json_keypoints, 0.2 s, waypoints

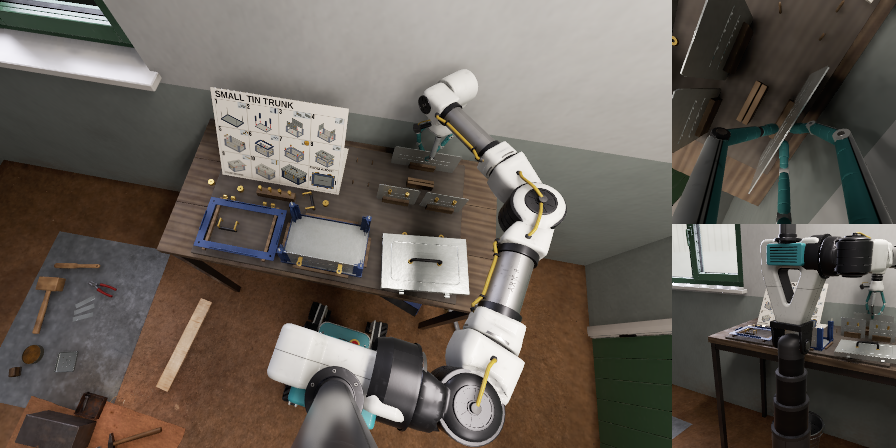R 722 -100 102, 0 0 -100, 99 10 0, 20, tips 0 -16 199, 13 8 200, -15 9 199. Base. Camera 46 11 1049, 34 11 -93, 29 -96 0
{"arm": {"points": [722.6, -99.9, 222.1, 702.5, -101.6, 102.2, 742.2, -97.4, 102.1], "thumb": [0.0, -16.3, 199.2], "index": [13.4, 7.6, 199.6], "middle": [-15.0, 8.8, 199.0]}, "base": [0.0, 0.0, 0.000]}

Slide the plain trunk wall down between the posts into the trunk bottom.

{"arm": {"points": [722.3, -99.3, 222.1, 708.7, -101.2, 102.1, 736.1, -98.6, 102.1], "thumb": [0.0, -10.3, 200.2], "index": [6.0, 3.2, 199.7], "middle": [-10.5, 5.8, 200.0]}, "base": [0.3, 0.6, 0.000]}
